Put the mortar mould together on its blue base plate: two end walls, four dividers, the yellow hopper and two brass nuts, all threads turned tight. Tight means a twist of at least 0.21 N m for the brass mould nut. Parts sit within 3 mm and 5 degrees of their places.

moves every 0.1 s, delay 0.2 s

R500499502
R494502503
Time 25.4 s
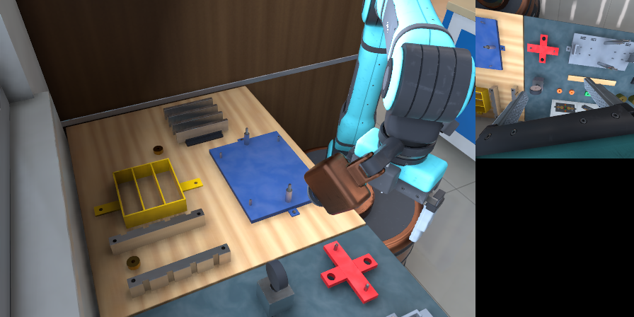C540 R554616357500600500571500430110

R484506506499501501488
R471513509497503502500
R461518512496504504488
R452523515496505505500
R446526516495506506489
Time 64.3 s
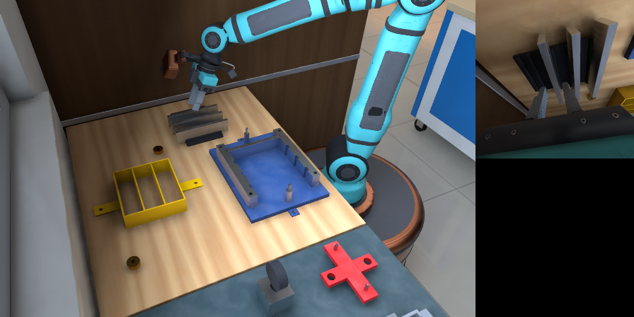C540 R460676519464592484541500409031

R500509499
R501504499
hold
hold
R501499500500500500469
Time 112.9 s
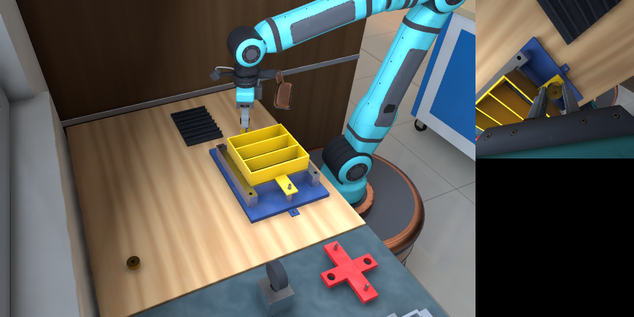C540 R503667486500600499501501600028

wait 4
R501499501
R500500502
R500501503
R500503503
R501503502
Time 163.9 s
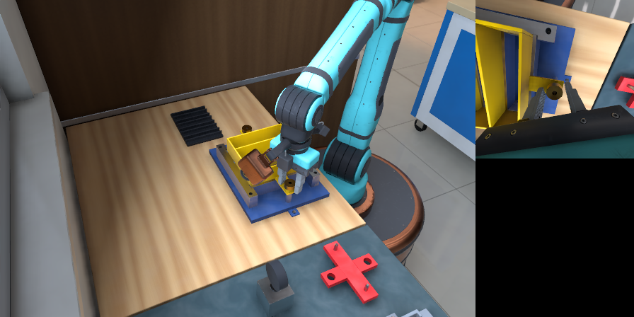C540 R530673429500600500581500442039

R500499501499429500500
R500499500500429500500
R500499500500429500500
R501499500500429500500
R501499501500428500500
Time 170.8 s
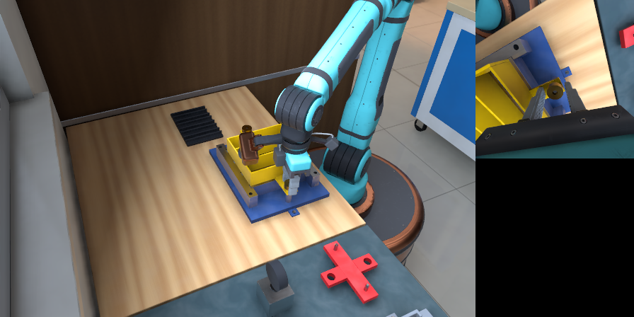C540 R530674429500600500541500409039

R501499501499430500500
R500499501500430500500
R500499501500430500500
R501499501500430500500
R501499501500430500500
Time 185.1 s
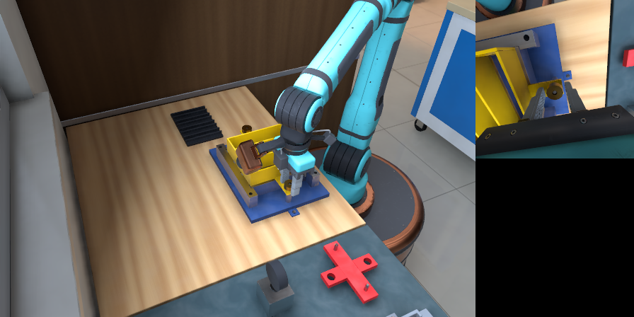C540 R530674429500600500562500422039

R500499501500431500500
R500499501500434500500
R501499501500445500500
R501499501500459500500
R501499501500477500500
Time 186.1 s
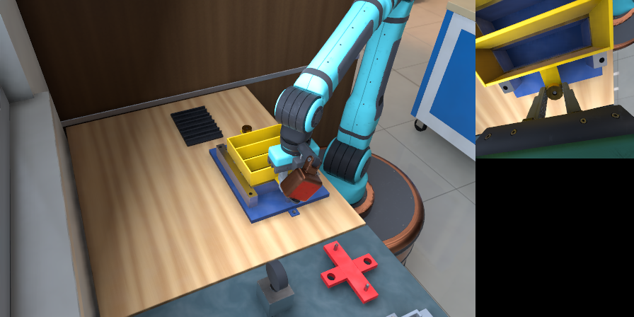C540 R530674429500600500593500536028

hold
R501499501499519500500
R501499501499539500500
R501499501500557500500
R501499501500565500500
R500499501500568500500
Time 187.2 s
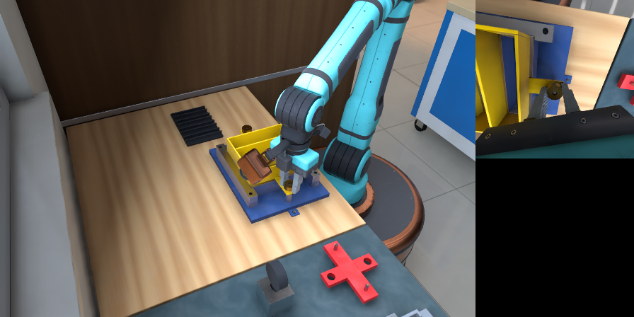C540 R530674429500600500556500417028

R500499501500571500500
R500499501500570500500
R500499501500565500500
R500499501500559500500
R500499501500552500500
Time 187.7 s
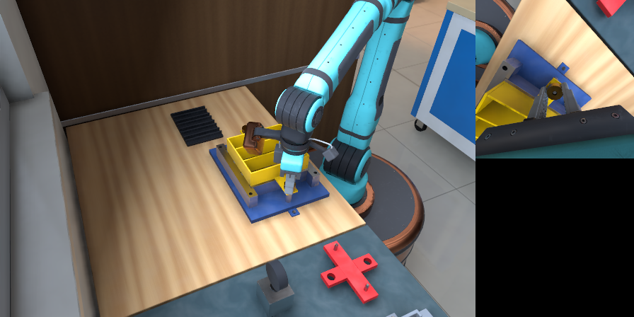C540 R530674429500600500469500405028

R500499502500546500500
R500499502500540500500
R500499502500535500500
R500499502500530500500
R500499502500525500500
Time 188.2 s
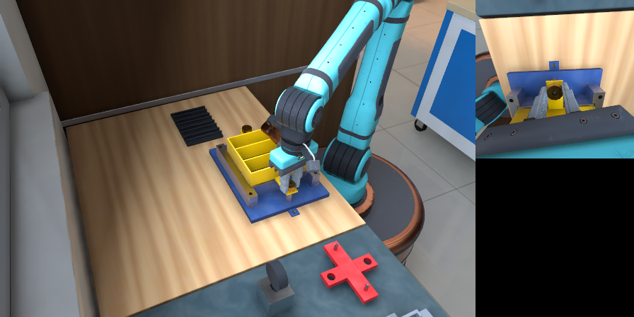C540 R530674429500600500413500450028

R500499502501518500500
R500499502501512500500
R500499501500508500500
R501499501500506500500
R501499501500505500500
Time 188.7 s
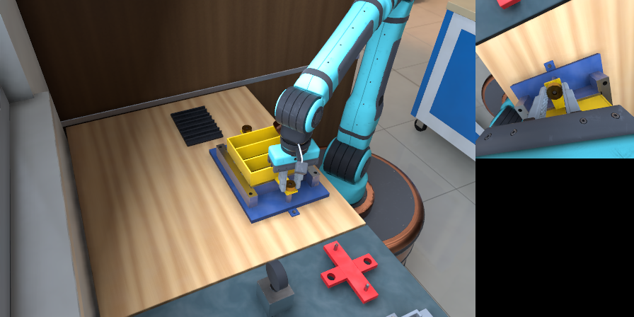C540 R530674429500600500404500472028

R501499501500504500500
R500499501500504500500
hold
R500499501500502500500
hold
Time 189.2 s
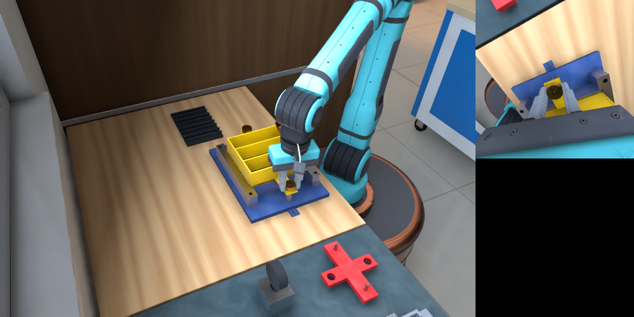C540 R530674429500600500403500476029

hold
R501499501500514500500
R501499501500527500500
R501499500500534500500
R501499500500532500500
R500499500500521500500
R500499501500511500500
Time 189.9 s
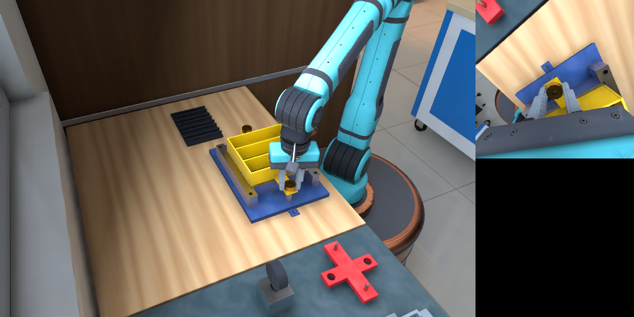C540 R530674429500600500400500498030

hold
hold
hold
R500499501500501500517
hold
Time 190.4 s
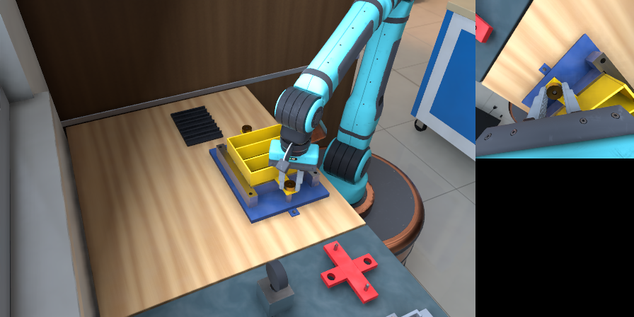C540 R530674429500600501401500517029

hold
hold
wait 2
R501489501
R501478501499500501500
R501465501497500502500
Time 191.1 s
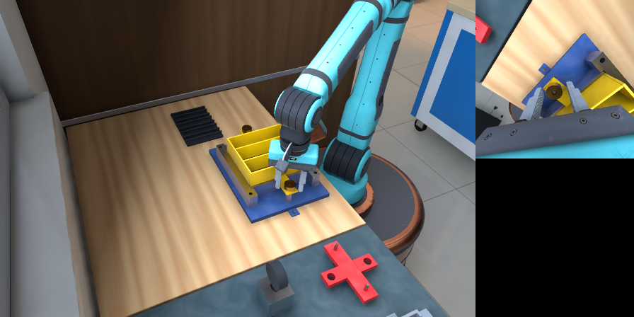C540 R530674429500600501402500518046

R502457502494500505500
R504452505490500507500
R507450508486500510500
R509452512484500511500
R511454515484500512500
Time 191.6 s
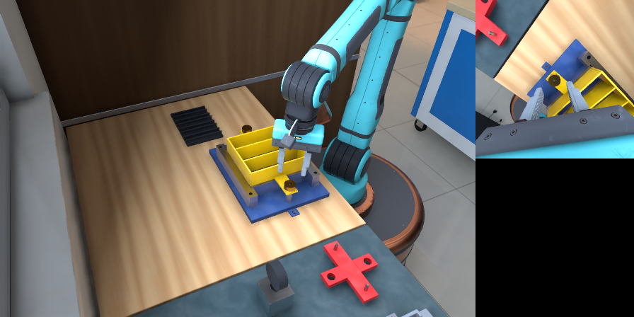C540 R531659430495600493402496518046

R512457517485500512500
R513461518486500511500
R512467516489500509500
R510475513491500506500
R506484508
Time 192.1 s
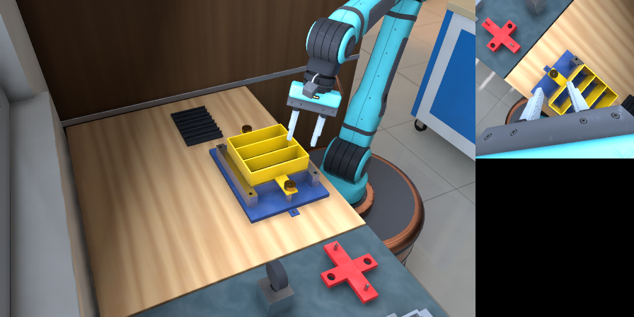C540 R535641436479594472403484520046

hold
hold
hold
hold
hold
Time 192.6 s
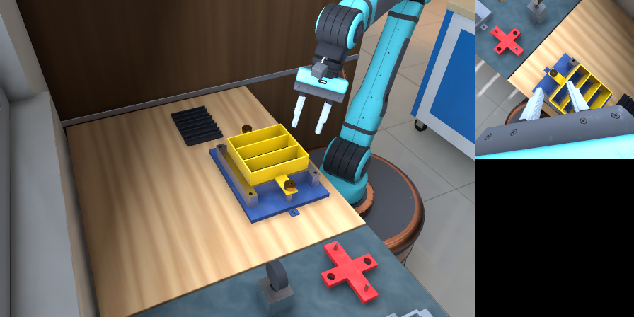C540 R537636439475591466404482521046

hold
hold
hold
hold
hold
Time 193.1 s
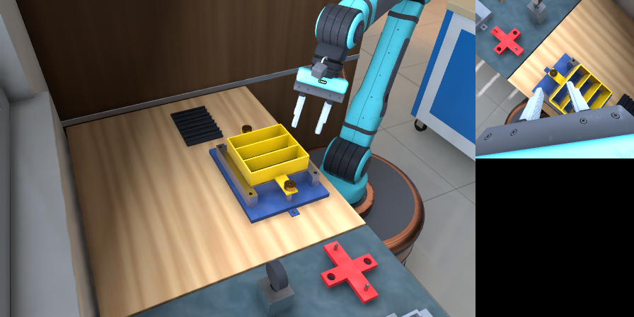C540 R537636439475591466404482521046

done
